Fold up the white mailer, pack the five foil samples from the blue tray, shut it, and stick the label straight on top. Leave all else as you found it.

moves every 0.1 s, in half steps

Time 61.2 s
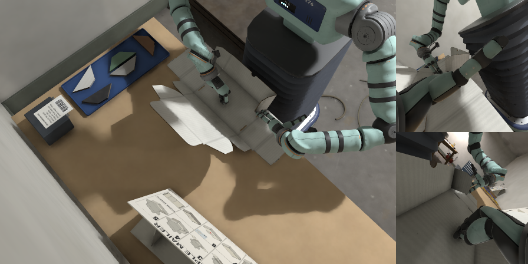C566 R531846436508599490565487425000t511543601i516531600m504541602e489799526 L578843404517596522566506425081t602499527i522380582m504371586e655798385

L532492434497494503500
L509506440506476505500e524504512
L487520452510454512500
L477526460510446515500
L476528461510444515500
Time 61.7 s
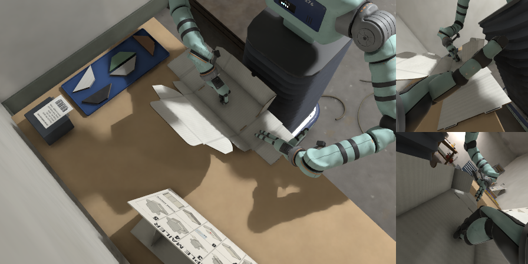C566 R531846436508599490565487425000t511543601i516531600m504541602e489799526 L579846389501596529584516447081t602499527i522379581m504371586e662800389

L474528460510442515500
L470528459510444515500
L453528451509454514500
L433528449506464511500
L427522490502478507500
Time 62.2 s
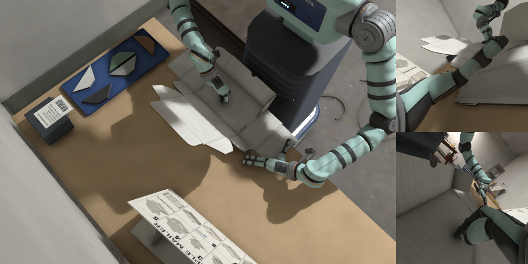C566 R531846436508599490565487425000t511543601i516531600m504541602e489799526 L567854376474591533595530491081t602499527i522379581m504371586e659810397

L442510536497494500500
L493478540487508491500
R497520506 L543452527479520481500
L552438524472530477500
L534436528469538477500i502500500
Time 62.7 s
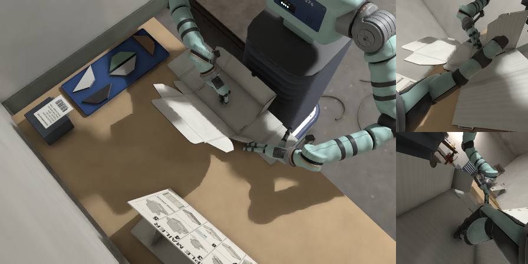C566 R531846436508599490565487425000t511543601i516531600m504541602e489799526 L570846384490598519595515474081t602499527i521380582m503371586e663804393

L509448541478536482500i503500499
L492462550487530491500i504500498
L479482552493524496500
L472500551499518499500i503498497e467516500
L471512546501512499500i501497498e468526508
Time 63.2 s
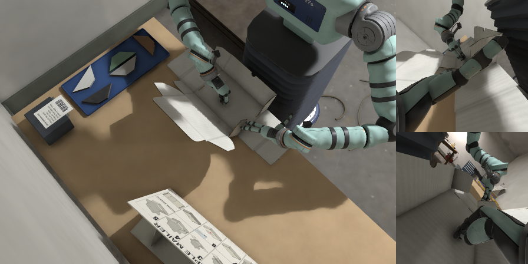C566 R531846436508599490565487425000t511543601i516531600m504541602e489799526 L566841396499600510587505452081t602499527i525379579m503372586e658800387

L470520541i499499500
L467520530i497501502m502499499
L464518518m503499498
L464516510m503499498
L468516505
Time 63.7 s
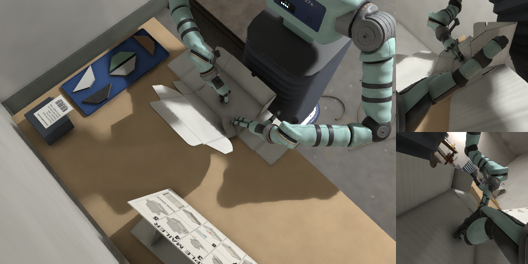C566 R531846436508599490565487425000t511543601i516531600m504541602e489799526 L558847402500599511587505451081t602499527i523379581m506371585e649805389

L475514501m499499500
L482512499m496500501
L490508499m493502503
L496502502m492503504
Lm492505505
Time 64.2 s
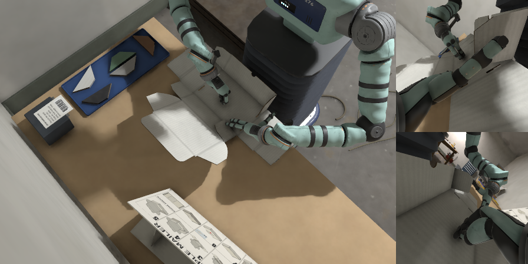C566 R531846436508599490565487425000t511543601i516531600m504541602e489799526 L554849402499599511587506450081t602499527i522379581m502370585e645807390

L501496501m493502501
L517486499m496496494
L534476499m500493491
L542472493m507493491
L545472484m512494491
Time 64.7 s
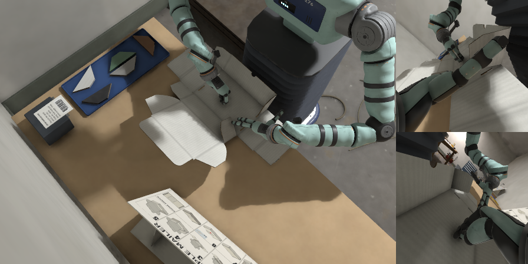C566 R531846436508599490565487425000t511543601i516531601m504541602e489799526 L562844400499599510587506451081t602499527i522379581m502366579e652804389

L539472473m510498496
L533474462m502503505
L543480463m496506509
L553486470e547480505
L535492483e531490507
